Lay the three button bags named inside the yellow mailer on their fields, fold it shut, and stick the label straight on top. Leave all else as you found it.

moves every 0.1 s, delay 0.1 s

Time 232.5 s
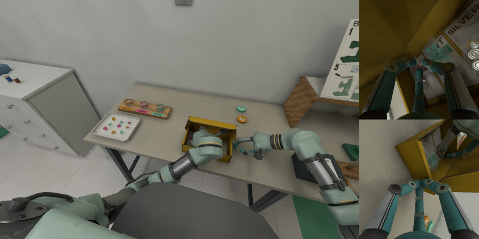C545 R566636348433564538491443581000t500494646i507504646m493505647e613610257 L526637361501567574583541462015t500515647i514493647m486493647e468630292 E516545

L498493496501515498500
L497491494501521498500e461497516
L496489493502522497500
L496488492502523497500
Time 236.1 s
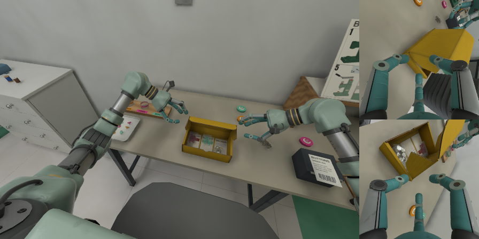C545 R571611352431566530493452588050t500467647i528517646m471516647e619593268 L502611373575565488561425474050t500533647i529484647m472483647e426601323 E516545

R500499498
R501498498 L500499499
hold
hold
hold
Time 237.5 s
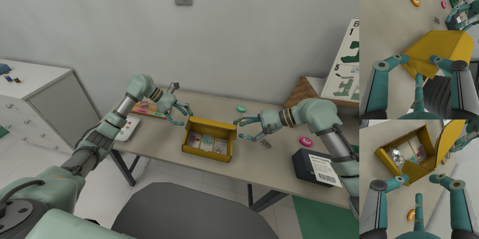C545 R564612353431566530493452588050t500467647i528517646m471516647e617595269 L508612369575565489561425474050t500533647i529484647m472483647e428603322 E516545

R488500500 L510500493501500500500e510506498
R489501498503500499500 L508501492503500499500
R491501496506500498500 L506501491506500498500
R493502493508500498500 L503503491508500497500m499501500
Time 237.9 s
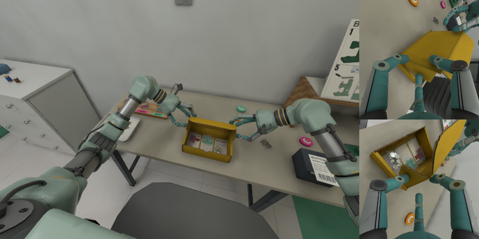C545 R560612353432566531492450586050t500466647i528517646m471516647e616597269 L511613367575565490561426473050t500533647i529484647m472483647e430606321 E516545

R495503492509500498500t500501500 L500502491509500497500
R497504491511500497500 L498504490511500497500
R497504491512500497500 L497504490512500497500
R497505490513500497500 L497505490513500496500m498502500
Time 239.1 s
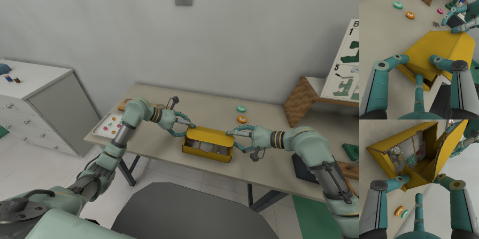C545 R558618346438555555485422561050t500467647i529517646m471516647e613613252 L510618360582555514553435445051t500533647i529484647m471484646e429623303 E516545

Rt500499500
hold
hold
R501499499 L499499499m501500501
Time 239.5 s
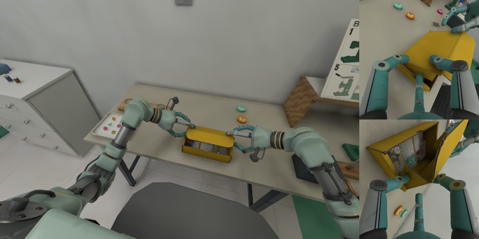C545 R558618346438556555485422561050t500467647i528517646m471516647e613613252 L510618360582555514553435445050t500534647i529484647m471484647e429623302 E516545

R502499498 L497499500t500499499m501500500
R504499498 L496499500
R505498498 L495499500
R510494498
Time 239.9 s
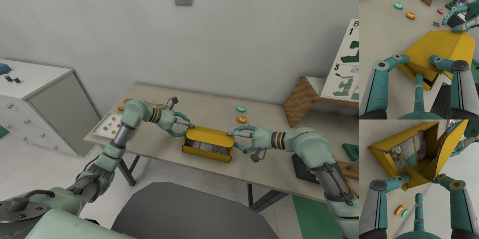C545 R559618346438556555485422561050t500467647i529517646m471516647e614612251 L509618360582555514553435445050t500533646i529484647m471484647e428623302 E516545

R515488497500500498500t500496500i504502500m497502500 Lt500499500
R517476494499500493500t500492500i507504500m493504500
R512466491497499488500m494504500
R502462491496498484500
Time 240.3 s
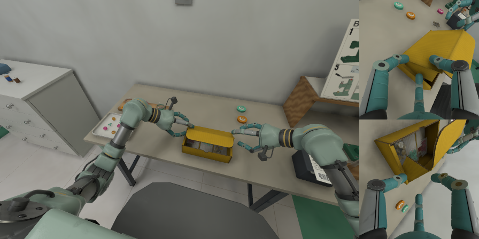C545 R564611344442561554479424562063t500460647i534520647m466519647e620605252 L509618360582555514553435445050t500533646i529484647m472484647e427623302 E516545

R492465491495498481500t500499500
R483471492494498480500
R479475493494498480500e498460542
R476478493495497480500e491461544
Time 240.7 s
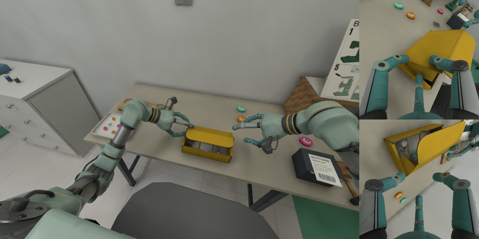C545 R561602342455575549463434566066t500459647i535521647m465520647e624593261 L509618360582555514553435445050t500533646i529484647m472484647e427623302 E516545

R474481494495497480500
R471484495495498479500
R468487496495498479500
R464491496495498479500 Lt500499501
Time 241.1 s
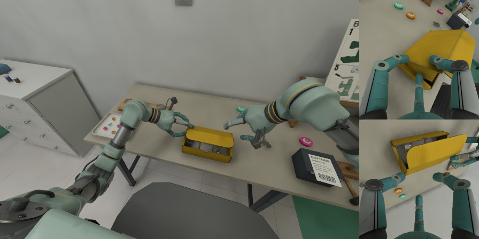C545 R551596340477588542444453568066t500459647i535521647m465520647e618574281 L509618360582555514553435445050t500533646i529484647m472484647e427623302 E516545

R461495497494498480500
R458500498494498480500e453459545
R458505499495498481500e446468541
R464515500495498484500 Lt500499499
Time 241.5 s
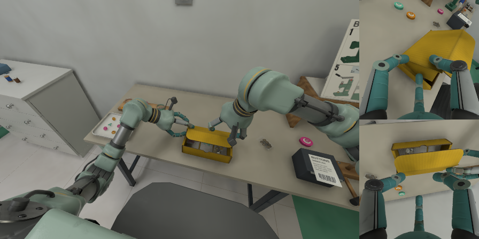C545 R537596339499593536433473569066t500459647i535521647m465520647e602558297 L509618360582555514553435445050t500533647i529484647m472484647e428623302 E516545

R473524500496498488500 L500499499
R486527500496499494500
R494523499497499498500
R500517499497500501500
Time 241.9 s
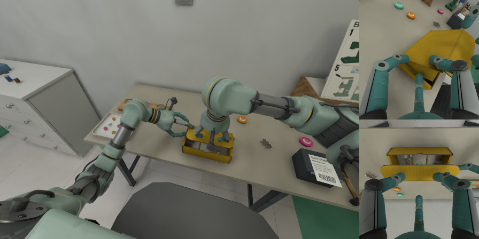C545 R531605339509595531429484569066t500459647i535521646m465520647e592559303 L509619360582555514553435445050t500533647i529484647m472484647e428623302 E516545

R501514499497500501500
R501512499497500501500
R500511499497500501500 Lt500501500
hold
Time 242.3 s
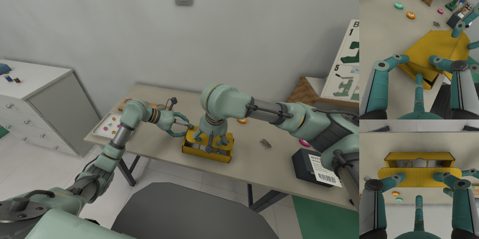C545 R530610339508596527429486569066t500459647i536520646m465520647e592563303 L509619360582555514553435445049t500532647i529484647m472484647e428623302 E516545

R501503499
R501500499
hold
hold
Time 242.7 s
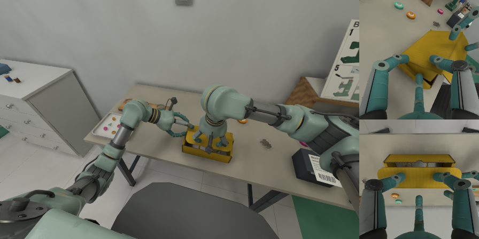C545 R530611339507596526429486570066t500459647i536520647m465520647e592564302 L509619360582555514553435445050t500533647i529484647m472484647e428623302 E516545

hold
Ri499500501
L501498499
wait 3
L495493508501500501500
L491487518501501503500t500502500i502499500m498499500
L492481531501503506500e502472536
L501480538501505510500t500501500e513463546
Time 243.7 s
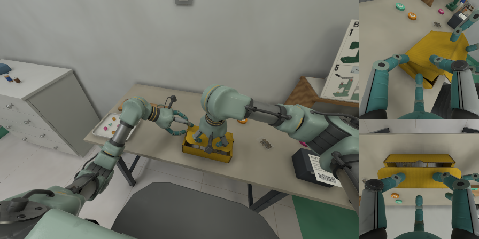C545 R530611339508596526429486570066t500459647i536521647m465520647e592564302 L507616364581557514554437444052t500534647i529483647m471483647e427618308 E516545

L516484541501507513500e528459549
L529491538502508515500e541458546
Ri500500499 L539499532502509517500e551460539
L544505526502509518500
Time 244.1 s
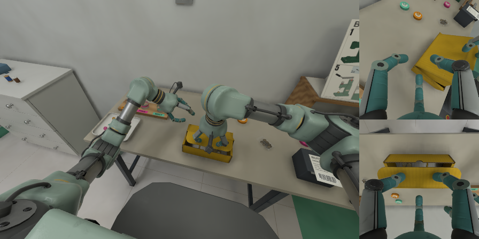C545 R530611339508596526429487570066t500459647i535520647m465520647e592564302 L513612378572569507557446438054t500535647i530483647m470483647e439604324 E516545

L547511518502509518500
L547517511503509518500
L546522503503509517500
L544526497503509517500
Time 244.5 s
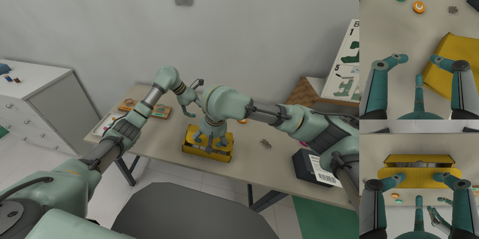C545 R530611339508596526430486570066t500459647i535521646m465520647e592564302 L527617385558581502560459431054t500535647i530483647m470483647e455594330 E516545

L540530492502508516500
L533533489502507514500
Ri500499501 L521532484501505510500
L509527481
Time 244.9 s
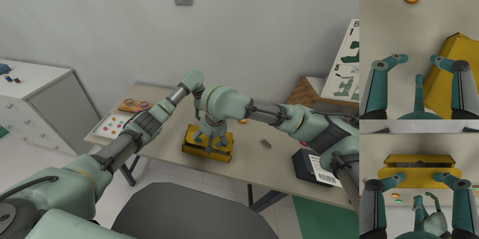C545 R530611339508596526430486570066t500459647i535521646m465520647e591564302 L542630383539592498559474423054t500535647i530483647m470483647e476587330 E516545

L500519482501501502500
R499500499501500499500 L497511485
R500505499504500498500e500513498 L497504491
R500511499507500498500
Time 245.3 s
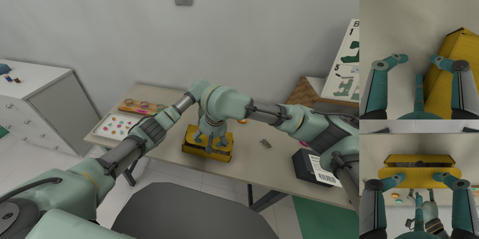C545 R530611339508596527429486570066t500459647i536520647m465520647e592565302 L543637377536593498558476422054t500535647i530483647m470482647e474593327 E516545

R501515501508500498500
R501515502508500498500 L499499498
R502514504506501498500i498502500
R502513506504501498500i497502500
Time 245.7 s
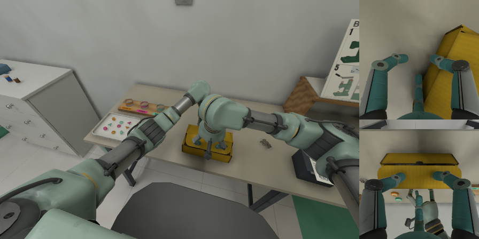C545 R530616339509593535429482568066t500459647i538519647m465520647e591571301 L543637377535594498558477422054t500535647i530483647m471481647e474593327 E516545

R503511509 Lm498502500
R503511512501500500500i496503500 Lm497502500
R504510514499500500500
R505509515498501501500i495504500
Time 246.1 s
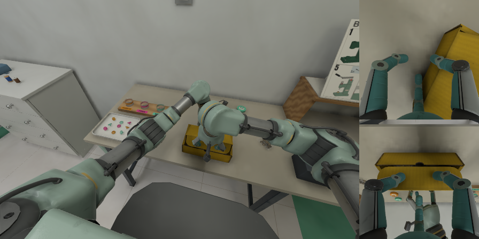C545 R531620342510592537429481568067t500458647i537519647m465520647e591575300 L543637377535594498558476422053t500535647i530483647m471481647e474593327 E516545

R504506512t500501500 Lm497503500
Lm496503500
Rt500502500 Lt500501500
R500499500500500500500t500501500
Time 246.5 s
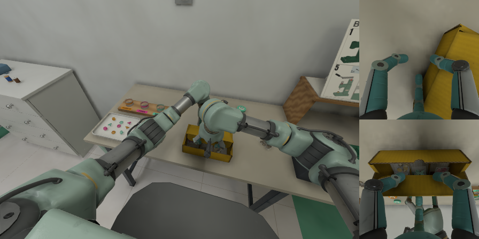C545 R532622346510593535429482568066t500459647i536520647m464521647e591577299 L543637377535593498558476422054t500535646i530483647m470483647e474593327 E516545

R500499500
hold
R500500500i497502499
R499504497501500499500
R499508494502499499500m500500499
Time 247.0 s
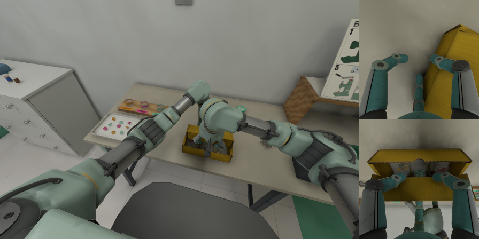C545 R532622346510593534429482568066t500459647i535521647m464521647e591577299 L543637377535593498558476422054t500535646i530483647m469483647e474593327 E516545

R498512492501499500500
R498512492499499501500e499516495
R498510493492499502500i498502501m503498500
R498508493484500504500t500501500i498500501m502499501
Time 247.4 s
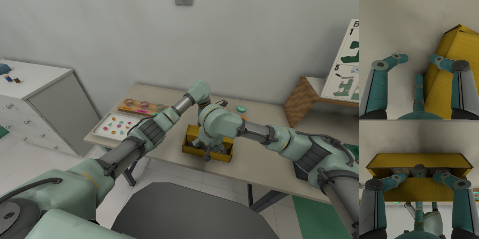C545 R532625344509593536428481567069t500459647i535521646m460523646e591580298 L543637377535593498558476422054t500535646i530483647m469483647e474593327 E516545

R499506495479500505500t500506499i493495499m508496500
R499505495477500506500 Lt500501501m499501500
R499507495476500506500i493495498m510495500
R499507496477500506500t500507498i492497498m513493499 Lm499501499
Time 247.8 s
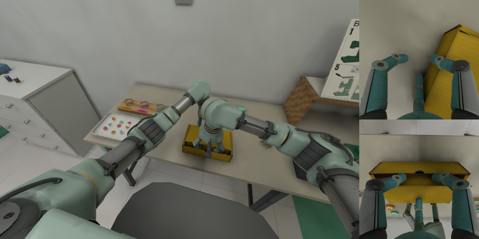C545 R531627341504599514428493569068t500461647i533517646m458524646e589578300 L543636377536593498558476422054t500535647i530483647m469483647e474593328 E516545

R499506497482500505500t500508498i492498498
Rt500504499i495500499
Rt500493502i508506502m500500502
Rm497502502 Lt500500499
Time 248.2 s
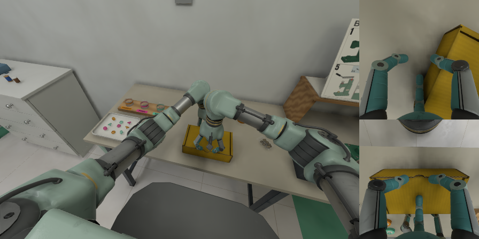C545 R531628340499600497429502570051t500467645i527515645m468519645e588577301 L543636377536593498558476422055t500536647i530483647m469484646e474593327 E516545

Rt500494501i507504501m495502502 Lm500499501
R499502498i504502500m495502502
Rm495502502 Lm500499501
R500501498499501500500t500505500i497498500m501499502 L500497500m501500500
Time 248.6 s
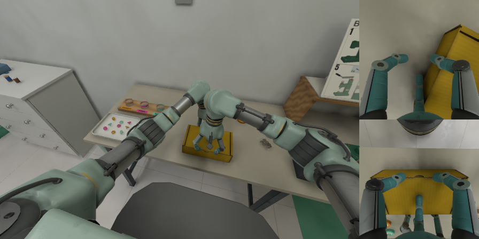C545 R531628340499600496429502570064t500459647i535521646m467519646e588576301 L543636377536593498558476422055t500535646i530483647m469483647e474594327 E516545

R503492497500504500500t500512500i490494500m509495501e502497500 L500491505
R508482494501508500500t500512500i490494500m510495501e511490498 L498483511501500499500
R522479489506509501500t500506500i490494500m506496500e528491489 L487479516505502497500
R537484482510508501500t500505500i496497500m505497500e545497477 L473479516507503495500
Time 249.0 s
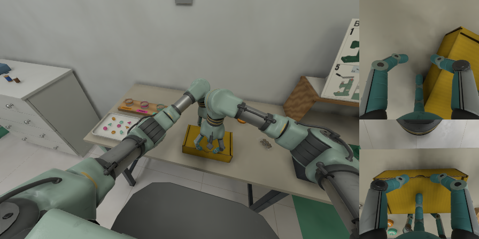C545 R532626339499600497432502573047t500469647i528517647m473516647e589575300 L543634379536593498558476422055t500536646i530483647m469482647e475591328 E516545

R546493478513506501500t500501500i500499500m502499500e552506467 L464475504507503495500
R549498476514504501500t500508497i493496497m510495496e552513460 L462470489504503497500
R549501477514502500500t500501500i498499500m501499500e549517455 L464467476502503498500
R549502476514502499500t500505499i494497499m506496498e545519451 L465467472500503499500
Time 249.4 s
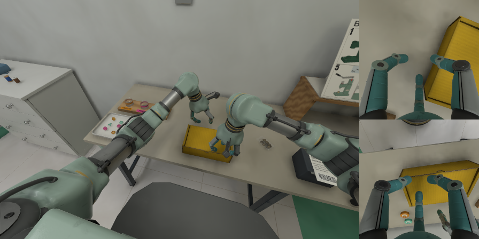C545 R549623332498599514438488578032t500476645i522512645m480512645e611577286 L530624381541591504554480418055t500536646i530483647m469482647e458594330 E516545

R549502477514501499500t500498501i501501501m497502501 L469471473500503499500
R549503476515501499500 L474476477
R549503476515500499500 L484486484
R548503475515500498500 L492493492
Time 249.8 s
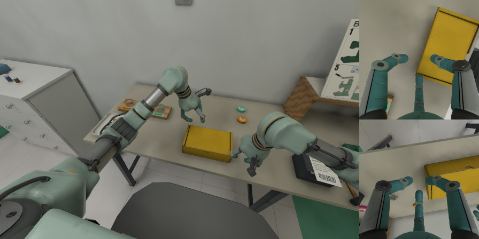C545 R567624325499595532439474575033t500475646i521512646m479512646e626583265 L520615372542590504551480416055t500536646i530483647m469482647e445594331 E516545

R548502474515499498500
R547503473516498498500
R547502472516498497500
R546502471516498497500
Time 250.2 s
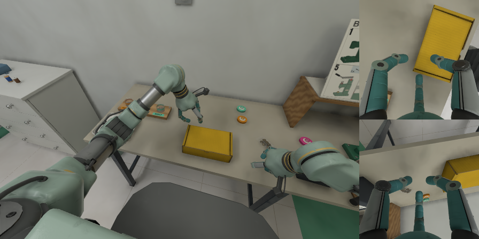C545 R582625317500588547438463569035t500475646i522513646m478513646e635584244 L519614371542591503551479417055t500536646i530483647m469482647e445594331 E516545

R545501470517498496500
R543500469517497496500
R539499471516497496500
R536498473515496497500
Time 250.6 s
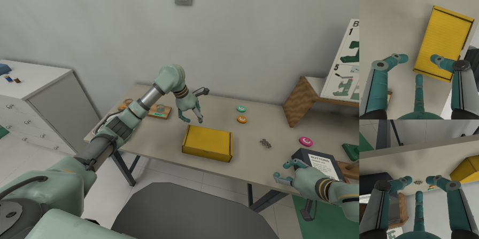C545 R599626307502577564435452559035t500474646i522513646m478513646e642574215 L519614371542591503551479416055t500536646i530483647m469482647e445594331 E516545

R532498476514496497500
R528498479512496497500
R524498481511497498500
R524499482511497498500
